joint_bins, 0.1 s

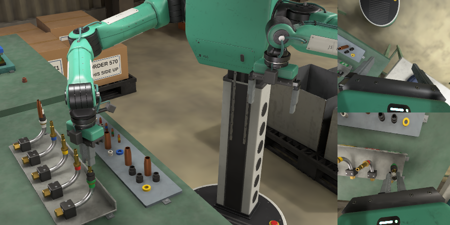R joints 79 23 -85 66 -100 86 -130, 732 -152 165, 1 0 -100, 13 99 0, 16. L joints 90 65 -76 131 99 -100 66, 426 282 331, 0 0 -100, 0 100 0, 110. Torso joints 739. Base. Camera 1501 606 884, -75 -47 -47, -52 85 -1

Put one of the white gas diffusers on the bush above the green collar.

127 128 128 128 128 127 128 0 128 128 128 128 128 128 128 255 128 128 128 128
